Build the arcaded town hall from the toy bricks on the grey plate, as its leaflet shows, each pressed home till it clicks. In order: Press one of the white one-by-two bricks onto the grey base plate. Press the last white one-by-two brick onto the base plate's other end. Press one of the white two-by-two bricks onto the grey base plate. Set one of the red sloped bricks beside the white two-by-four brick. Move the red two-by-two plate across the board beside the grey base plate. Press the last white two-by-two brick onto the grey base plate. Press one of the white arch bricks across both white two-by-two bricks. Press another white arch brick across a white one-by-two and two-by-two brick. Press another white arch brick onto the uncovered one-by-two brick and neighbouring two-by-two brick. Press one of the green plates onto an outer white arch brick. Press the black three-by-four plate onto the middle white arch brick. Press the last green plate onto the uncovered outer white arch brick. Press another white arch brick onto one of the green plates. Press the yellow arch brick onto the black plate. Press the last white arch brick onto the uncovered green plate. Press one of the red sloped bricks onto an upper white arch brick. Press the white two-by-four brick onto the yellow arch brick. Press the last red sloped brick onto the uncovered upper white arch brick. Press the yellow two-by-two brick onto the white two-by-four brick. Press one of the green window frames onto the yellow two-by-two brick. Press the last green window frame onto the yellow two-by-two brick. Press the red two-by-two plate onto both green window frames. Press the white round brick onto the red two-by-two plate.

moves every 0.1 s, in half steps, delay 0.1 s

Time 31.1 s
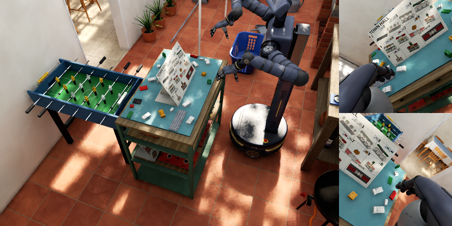C549 R567799695500600500406500533096t515488623i521606624m504606625r487607622l472604602e608762765 L568809591500600500594500467096t515512623i521394624m504394625r487393622l472396602e661776548

hold
R500496500 L500496500
R500484500e500484500 L500484500e500484500
R500468500e500466500 L500468500e500466500
R502454501e500456500 L502456501e500456500
R502448501e503454499 L502448501e498456499
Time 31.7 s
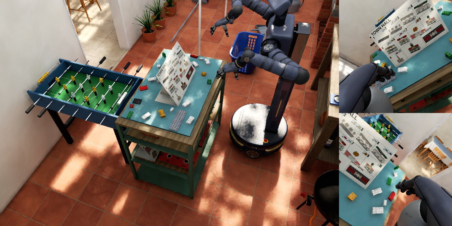C549 R567794695500600500406500533096t515488623i521606624m504606625r487607622l472604602e608758765 L568804591500600500594500467096t515512623i521394624m504394625r487393622l472396602e661773548

R502452501e503456499 L502452501e498460499
R500458500e500460500 L500458500e498462499
R500460500e500460500 L500458500e500460500
R500462500e500462500 L500462500e500460500
R500462500e500462500 L500462500e500460500
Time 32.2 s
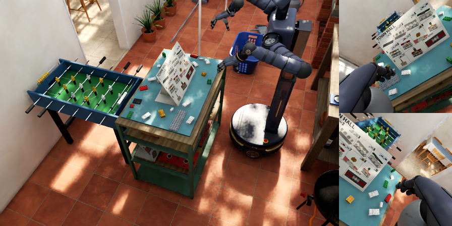C549 R567781695500600500406500533096t515488623i521606624m504606625r487607622l472604602e609746765 L568791591500600500594500467096t515512623i521394624m504394625r487393622l472396602e661762548

R500464500e500462500 L499462502e500460500
R500468500e499464502 L499466502e502462501
R502478501e496472503 L500478500e504468500
hold
hold
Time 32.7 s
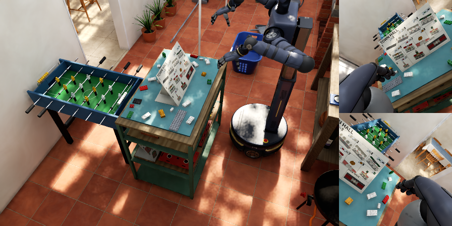C549 R567773695500600500406500533096t515488623i521606624m504606625r487607622l472604602e608737765 L568783591500600500594500467096t515512623i521394624m504394625r487393622l472396602e661751548

hold
L500498500
hold
B500500502
B499500508
R500500500 B497500519
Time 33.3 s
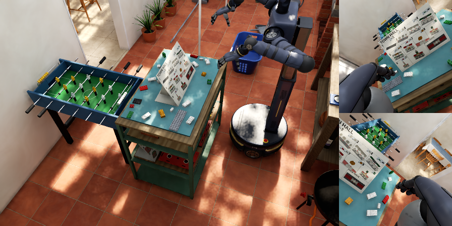C549 R567773694500600500406500533096t515488623i521606624m504606625r487607622l472604602e608736765 L568783591500600500594500467096t515512623i521394624m504394625r487393622l472396602e661751548

B495500531
R503498495 L504500495 B493500542
R503498495 B491500551
B490500559
B489499565
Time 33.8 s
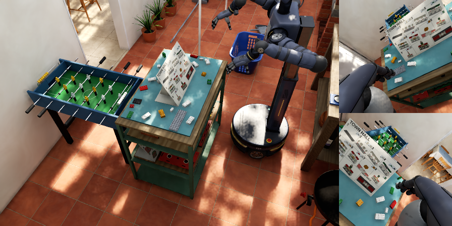C549 R568773680500600500402500521096t515488623i521606624m504606625r487607622l472604602e600736754 L582783577500600500598500479096t515512623i521394624m504394625r487393622l472396602e681751547

L502498501 B488499571
B487499574
R503498499 B487499576
L503500499 B487499577
B487499576
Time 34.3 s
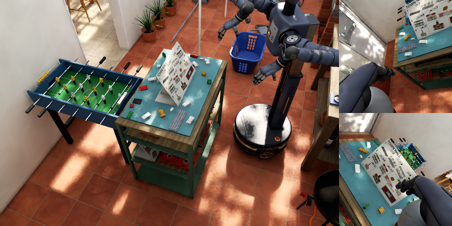C549 R577773649500600500400500493096t515488623i521606624m504606625r487607622l472604602e587736730 L619783554500600500600500506096t515512623i521394624m504394625r487393622l472396602e721751552

B488499574
B488499569
L498498504 B489499563
B491499555
B493499546
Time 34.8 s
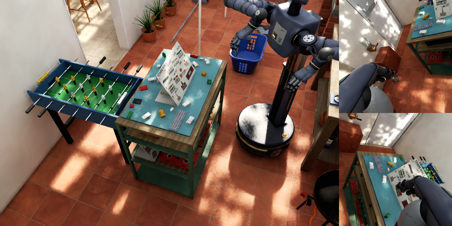C549 R594773622500600500406500467096t515488623i521606624m504606625r487607622l472604602e582736702 L660783542500600500594500533096t515512623i521394624m504394625r487393622l472396602e759751568

B494500536
R495502502 L495500502 B495500526
B497500516
R497500505 L495500502 B500500507
B507500507
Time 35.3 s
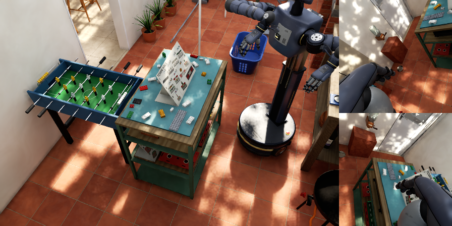C549 R604773611500600500411500455096t515488623i521606624m504606625r487607622l472604602e582736690 L680783540500600500589500545096t515512623i521394624m504394625r487393622l472396602e775751578

R496500500 B517500515
B528500525
R493504492 L494502493 B538501534
B547502543
L498502495 B554502549
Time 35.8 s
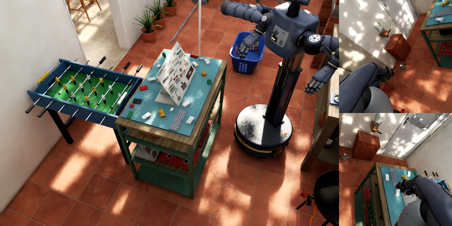C549 R599773601500600500414500449096t515488623i521606624m504606625r487607622l472604602e571736677 L679783535500600500586500551096t515512623i521394624m504394625r487393622l472396602e771751578

R500500496 B559503551
B563503555
L501500498 B565503557
B566504558
B565504558
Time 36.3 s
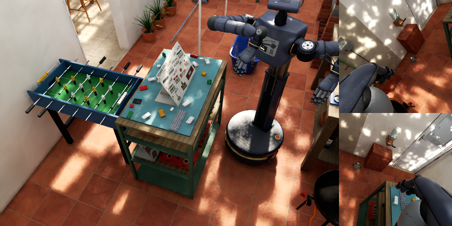C549 R588773565500600500426500433096t515488623i521606624m504606625r487607622l472604602e546736634 L680783517500600500574500567096t515512623i521394624m504394625r487393622l472396602e761751578

B561503552
B556503547
B550502543
B542502536
B532501528
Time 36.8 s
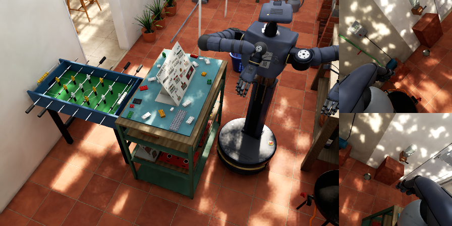C549 R584773527500600500441500419096t515488623i521606624m504606625r487607622l472604602e529736588 L684783499500600500559500581096t515512623i521394624m504394625r487393622l472396602e752751576

R502498505 L502498505 B522501519
B512501509
L501498507 B503501500
R500498509 B499501489
B499501477
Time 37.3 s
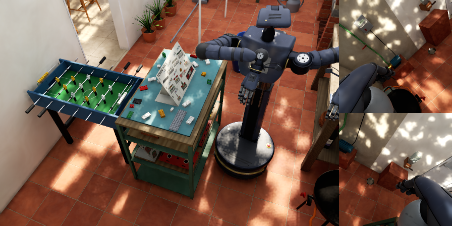C549 R584774515500600500446500416096t515488623i521606624m504606625r487607622l472604602e526736572 L686784493500600500554500584096t515512623i521394624m504394625r487393622l472396602e749751574

L497498501 B500501464
L494500495 B500501453
R493502497 B500501444
L496500500 B501501437
B501501430
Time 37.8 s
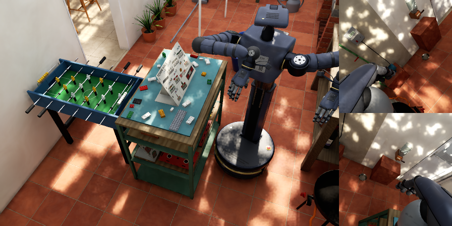C549 R570774524500600500434500425096t515488623i521606624m504606625r487607622l472604602e520736589 L667784487500600500566500575096t515512623i521394624m504394625r487393622l472396602e741751558

B500501426
B500501424
B500501425
B500501427
B500501431
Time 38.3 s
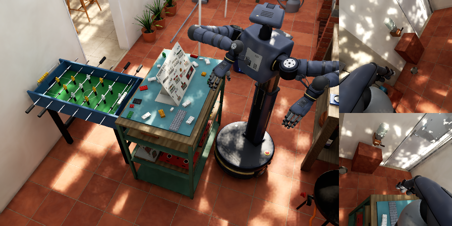C549 R547773545500600500416500446096t515488623i521606624m504606625r487607622l472604602e517736620 L629783482500600500584500554096t515512623i521394624m504394625r487393622l472396602e720751529

B501501437
B501501445
B501501454
B501501465
L503500499 B500501476
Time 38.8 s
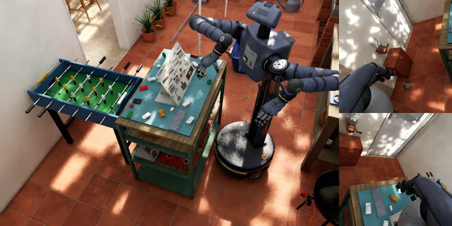C549 R532773566500600500406500466096t515488623i521606624m504606625r487607622l472604602e521737646 L598783486500600500594500534096t515512623i521394624m504394625r487393622l472396602e698751511

B500501489
R504498497 L505500498
hold
L501500498
hold
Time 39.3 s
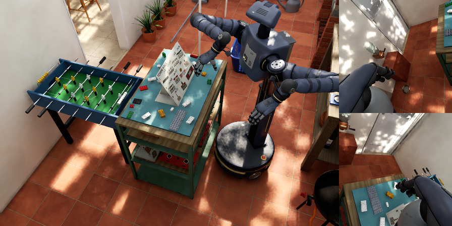C549 R531773570500600500404500470096t515488623i521606624m504606625r487607622l472604602e522736651 L593783487500600500596500529096t515512623i521394624m504394625r487393622l472396602e694751508

hold
hold
hold
R502500501
hold
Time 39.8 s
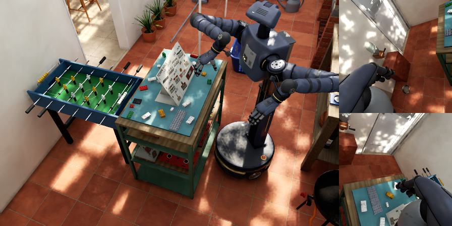C549 R530773570500600500404500470096t515488623i521606624m504606625r487607622l472604602e522736650 L593783487500600500596500530096t515512623i521394624m504394625r487393622l472396602e694751508

hold
hold
Li501500500r500513502l500503502
Li502500500m501500500r501546492l502524507
Lm502500500r502561468l506556494
Li502500500r502550450l507561465
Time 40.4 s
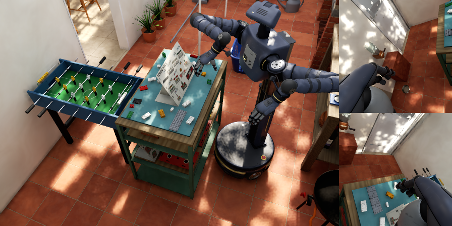C549 R531773570500600500404500470096t515488623i521606624m504606625r487607622l472604602e522736651 L593783487500600500596500529096t515512623i522395624m504394625r488411623l472402606e694751508

Lr501521456l504539454
Lr501505475l502510464
Ll500500488
Lt500499501i500503501m500502500r501500496l501499494
R506494507e505486509 L492494507500502500500t500490501i500513501m500510500
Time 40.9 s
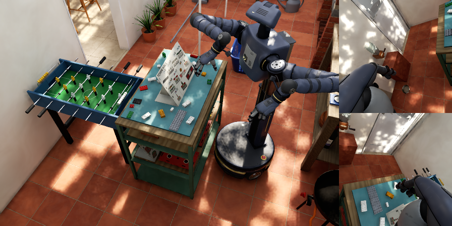C549 R531773570500600500404500470096t515488623i521606624m504606625r487607622l472604602e522736651 L593783487500600500596500529096t515512623i524395624m506394625r490460568l478461562e694751508

R513486519e512466521 L482488516500504500500t500489501i500514501m500512500
R524474538e521444539 L462492533500506500500t500485501i500512500m500512500
R536462555e528436553 L442498552500510500500t500487500i500510499m500512500
R547452569e536432564 L423506568500514500500t500487500i500511500m500512500
R553446579e534444567 L411514575500514500500t500487500i500512500m500512500
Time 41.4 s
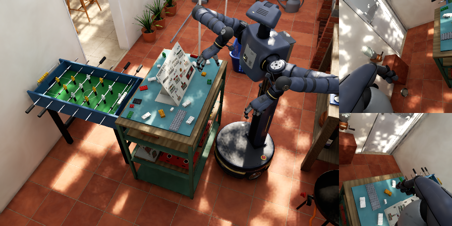C549 R536768577500600500404500470096t515488623i521606624m504606625r487607622l472604602e526726658 L585782494500600500597500525071t515496624i524412625m506409625r490460566l479461559e687749501

R546452571e532458562 L413518571500514500500t500489500i500505500m500512500
R534464554e535464552 L424518561500512500500t500497500i500505500m500505500
R529470542e529472542 L432518554500512500500t500498500i500504500m500505500
R524476534e517484530 L436518551501512503500t500501500i500501500m500501500
R517482524e511492519 L437518554501510503500t500492499i500503500m500505499r500500498l500500499e356600467
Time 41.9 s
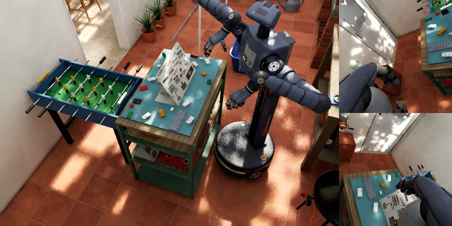C549 R547756594500600500404500471096t515488623i521606624m504606625r487607622l472604602e536714674 L564786512501600500599499512046t515484624i524424625m506423625r490460566l479461559e657761480

R511486519 L433520557500510500500t499500500i500501500m501500500r500500499l500500501e358580486
R507492512 L423524565498514499500t500493499i500505499m500504499r500500499l500500499
L413532576500516500500t500501500i499500500m500499500r500500501l500500501
R499500502 L408538580500516500500i500499500
L408540578499516502500
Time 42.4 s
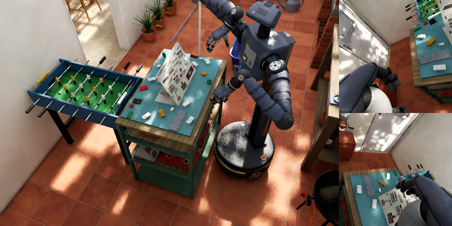C549 R551753598500600500404500470096t515488623i521606624m504606625r487607622l472604602e538712678 L544793529500600500600500501036t515479624i524427625m506427625r490460565l479461559e617784478

L410540577499518502500
L413544576500518500500
L413548576500516500500
L411550575501516503500
L412554573501516503500
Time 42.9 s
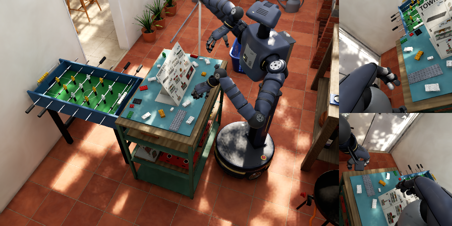C549 R551753598500600500404500470096t515488623i521606624m504606625r487607622l472604602e538712678 L519805550501600500599499485040t515481624i524425625m506425625r490460566l479461560e588794492

L415558570501516503500
L419564568501516503500
L420568566501516503500
L421574564501516503500
L424580561502516501500
